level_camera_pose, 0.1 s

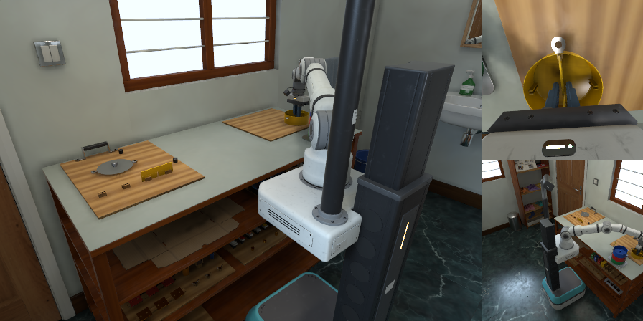R 300 501 1589, 0 100 0, -66 0 75, 13. Base. Camera 541, 0 43 90, 100 1 0
R575625647500600500434500575013 B500500500

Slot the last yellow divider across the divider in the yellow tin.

R575623647
